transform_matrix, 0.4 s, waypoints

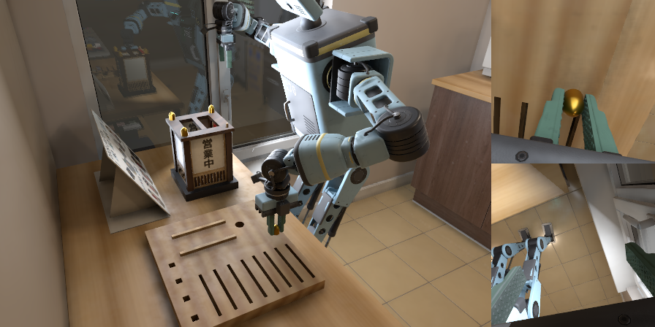R 260 -399 346, 0 0 -100, 0 -100 0, 110. L 341 412 67, 0 1 -100, -99 -14 0, 21. Base. Camera 673 1187 757, -26 -83 -49, -95 31 -1
right matrix: 1.000 -0.001 -0.002 0.260 -0.001 -1.000 0.001 -0.399 -0.002 -0.001 -1.000 0.346; gripper: 0.110
left matrix: 0.141 -0.990 -0.001 0.341 -0.990 -0.141 0.010 0.412 -0.010 0.000 -1.000 0.067; gripper: 0.021
base: 0.000 0.000 0.000

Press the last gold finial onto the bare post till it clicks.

right matrix: 1.000 -0.001 -0.001 0.259 -0.001 -1.000 0.001 -0.399 -0.001 -0.001 -1.000 0.346
left matrix: 0.141 -0.990 -0.002 0.354 -0.990 -0.141 0.009 0.305 -0.010 0.001 -1.000 0.160; gripper: 0.000
